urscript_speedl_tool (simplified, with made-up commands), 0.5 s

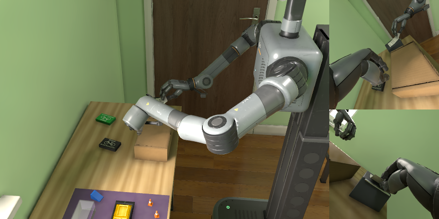R -4 893 1396, -69 71 -14, -69 -71 -14, 0, tips 17 41 122, 24 53 124, 6 54 124, -13 50 120. L -112 858 1095, -3 97 23, 15 23 -96, 9, tips 16 -34 123, 25 -59 125, 6 -59 125, -14 -60 121. Base. Camera 995, 0 57 82, 100 0 0

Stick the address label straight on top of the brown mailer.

right: speedl(in_tool([-0.001, 0.103, -0.040, 0.00, 0.00, 0.00]), a=5)
right: rq_move(255)
right: set_thumb([0.000, 0.000, 0.000])
right: set_index([0.000, 0.000, 0.000])
right: set_middle([0.000, 0.000, 0.000])
right: set_ring([0.001, 0.003, 0.002])
left: speedl(in_tool([0.000, 0.000, 0.000, 0.00, 0.00, 0.00]), a=5)
left: rq_move(232)
left: set_thumb([0.000, 0.000, 0.000])
left: set_index([0.000, 0.000, 0.000])
left: set_middle([0.000, 0.000, 0.000])
left: set_ring([0.000, 0.000, 0.000])
set_base([0.000, 0.000, 0.000])
